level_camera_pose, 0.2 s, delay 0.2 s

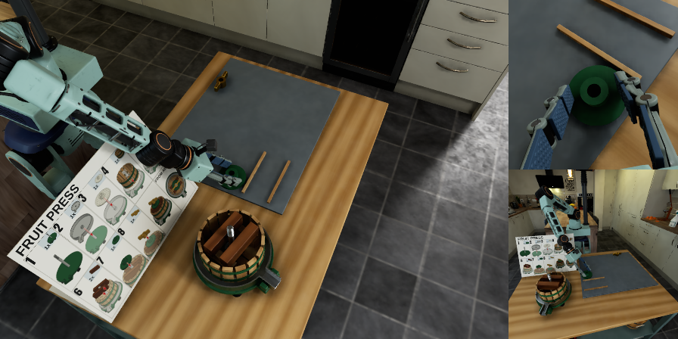R -76 943 641, 57 77 29, 44 1 -90, 58. Base. Camera 1867, 0 82 57, 100 0 0
R481736410557577529544501410058 B500500500

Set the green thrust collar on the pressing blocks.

R481736410557577528544501410018
